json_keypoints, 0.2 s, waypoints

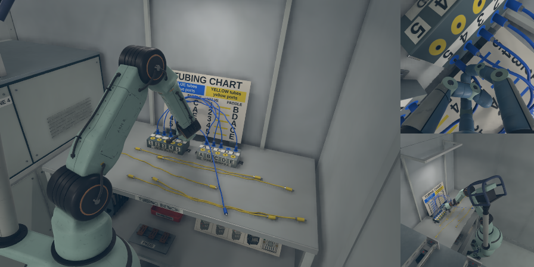R 602 -62 84, 75 33 -58, 52 25 82, 13, tips 0 28 102, 8 1 143, -7 1 143. Base. Camera -447 -423 712, 84 22 -49, 28 -96 4
{"arm": {"points": [512.5, -101.5, 152.8, 593.7, -66.0, 70.1, 610.9, -57.7, 97.2], "thumb": [0.0, 28.1, 102.2], "index": [8.1, 1.0, 143.4], "middle": [-7.5, 1.2, 143.3]}, "base": [0.0, 0.0, 0.000]}

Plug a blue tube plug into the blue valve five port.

{"arm": {"points": [511.0, -101.4, 152.0, 593.1, -66.0, 70.5, 608.7, -58.4, 95.0], "thumb": [0.0, 27.8, 101.7], "index": [-5.0, -1.0, 136.1], "middle": [5.7, -1.4, 135.4]}, "base": [-0.1, 0.1, 0.000]}
